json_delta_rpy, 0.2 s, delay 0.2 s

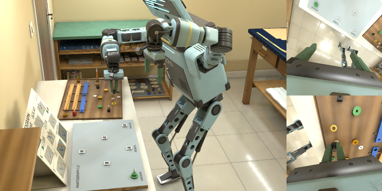R 451 -84 79, -1 0 -100, 97 -25 0, 15. L 452 417 389, 0 0 -100, 0 -100 0, 110. Base. Camera 1120 1709 1067, -38 -79 -47, -90 43 1

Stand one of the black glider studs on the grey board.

{"right": {"grip": 0.07}, "base": {"forward": 14.2, "left": 34.2, "turn_left": 1.5}}
